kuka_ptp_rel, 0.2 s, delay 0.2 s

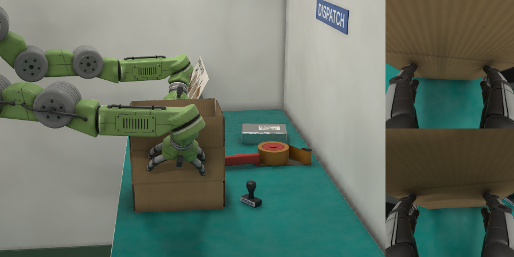R joints 2 46 25 17 85 -121 41, 643 -47 158, -14 69 -71, 99 6 -13, 126, tips 19 -73 147, 18 72 147, -18 74 147, -18 -74 146. L joints 17 39 36 13 89 -130 42, 627 190 158, -6 -70 -71, -99 -6 14, 126, tips 19 73 147, 18 -72 148, -18 -74 147, -18 74 147. Torso joints 716. Base. Camera 729 -1516 765, -2 95 -32, 100 2 -2

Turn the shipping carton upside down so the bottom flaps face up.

R: PTP_REL {A1 1.81, A2 -2.78, A3 4.71, A4 -0.23, A5 1.73, A6 -2.59, A7 1.87}
R: GRIP(112.0)
R: SET_thumb({thumb_x -0.1, thumb_y 7.9, thumb_z -0.9})
R: SET_index({index_x 0.0, index_y -5.5, index_z -2.3})
R: SET_middle({middle_x 0.0, middle_y -8.9, middle_z -0.4})
R: SET_ring({ring_x 0.0, ring_y 9.6, ring_z 0.1})
L: PTP_REL {A1 1.66, A2 0.72, A3 -1.42, A4 1.60, A5 1.89, A6 -2.22, A7 1.68}
L: GRIP(112.5)
L: SET_thumb({thumb_x -1.0, thumb_y -7.3, thumb_z -0.9})
L: SET_index({index_x 0.0, index_y 6.6, index_z -2.0})
L: SET_middle({middle_x 0.0, middle_y 8.4, middle_z -0.4})
L: SET_ring({ring_x 0.0, ring_y -9.5, ring_z -0.4})
SET_torso({t1 3.2})
